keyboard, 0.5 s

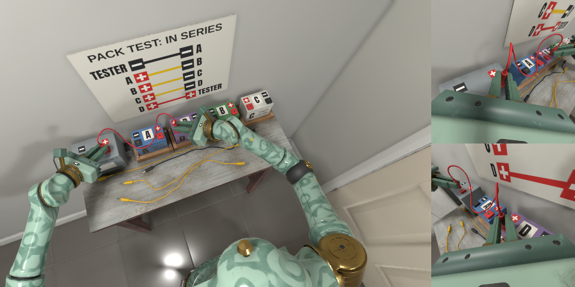R -104 780 402, -86 42 27, 30 0 95, 11. L -349 763 307, 33 46 83, 93 0 -37, 11. Base. Camera 922, 3 92 40, 100 -4 0

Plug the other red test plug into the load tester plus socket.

R> a1 f7 l1 x10 L> d1 f7 w1 x11
